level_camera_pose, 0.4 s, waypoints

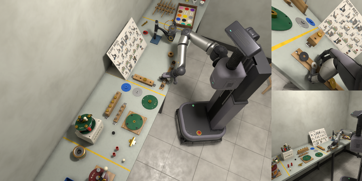R 232 1500 939, -5 99 -11, -89 0 45, 19, tips 14 17 90, 14 61 92, 5 36 62, -8 34 55. Base. Camera 1515, 0 87 50, 100 0 0
R558875485495599489411500545019t500500500i500500500m500500500r500500500 B500500500

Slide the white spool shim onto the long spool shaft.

R558876485495599489411500545016t501503500i501496500
